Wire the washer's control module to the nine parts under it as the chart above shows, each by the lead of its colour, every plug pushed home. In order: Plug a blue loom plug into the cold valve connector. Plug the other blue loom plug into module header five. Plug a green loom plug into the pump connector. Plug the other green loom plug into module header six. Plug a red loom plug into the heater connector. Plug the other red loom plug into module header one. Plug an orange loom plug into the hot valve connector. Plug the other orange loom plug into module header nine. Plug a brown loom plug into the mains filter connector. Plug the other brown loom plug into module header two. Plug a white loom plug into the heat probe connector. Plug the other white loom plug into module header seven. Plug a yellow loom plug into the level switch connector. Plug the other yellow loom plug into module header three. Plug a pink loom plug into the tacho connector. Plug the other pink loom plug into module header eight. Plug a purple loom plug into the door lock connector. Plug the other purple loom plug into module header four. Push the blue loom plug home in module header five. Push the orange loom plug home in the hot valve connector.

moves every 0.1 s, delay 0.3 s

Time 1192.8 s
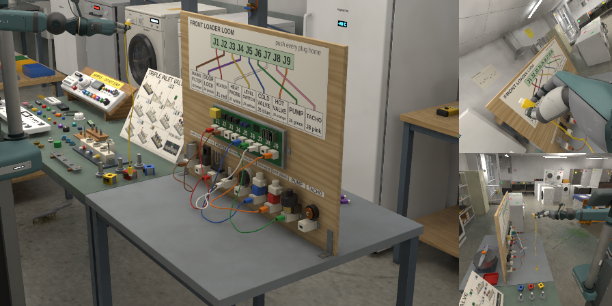C519 R408595856563518576576505436005t515532624i516560625m507545563e266588815

hold
hold
hold
hold
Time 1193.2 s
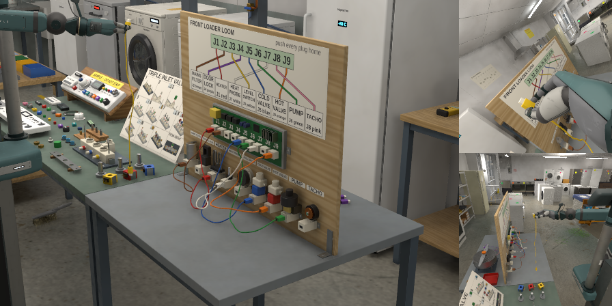C519 R408595856563518576576505436005t515532624i516560625m507545563e266588815

hold
hold
hold
hold
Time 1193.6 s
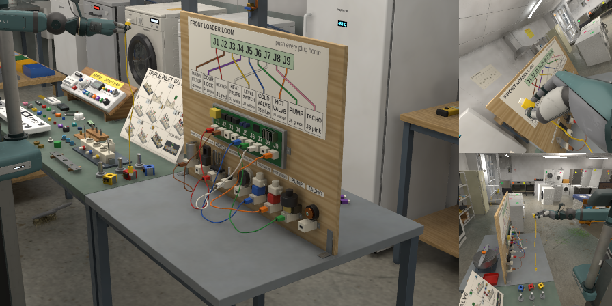C519 R408595856563518576576505436005t515532624i516560625m507545563e266588815

hold
hold
hold
hold
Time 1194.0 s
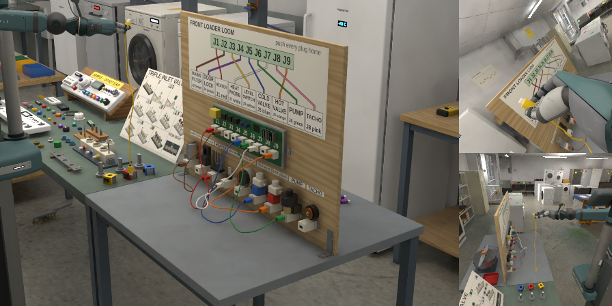C519 R408595856563518576576505436005t515532624i516560625m507545563e266588815

hold
hold
hold
hold
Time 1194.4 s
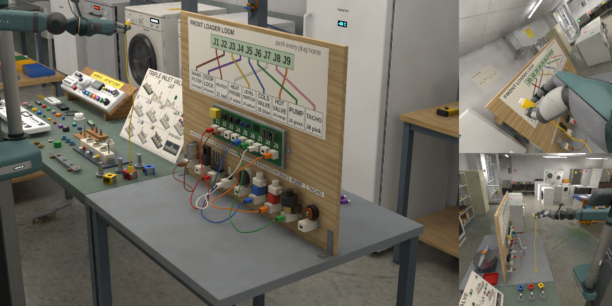C519 R408595856563518576576505436005t515532624i516560625m507545563e266588815

hold
R501500498
R503500496500501500500
R506500492500502500500
R509500488499503500500
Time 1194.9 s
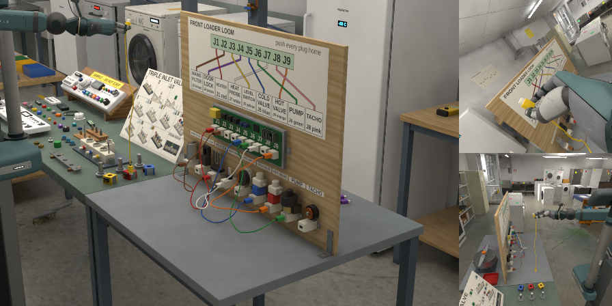C519 R408595856563518576576505436005t515532624i516560625m507545563e266588815

R511500485499504501500
R512501482499504501500
R512501481499505500500
R512500480499505500500
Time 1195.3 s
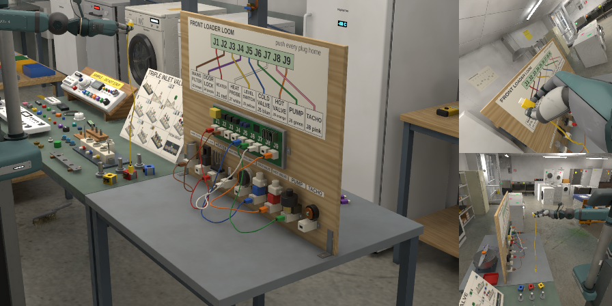C519 R411595852565519573574505433005t515532624i516560625m507545563e268587816

R512500480499505501500
R512501480500505501500
R511506480500505500500
R510510479499505500500
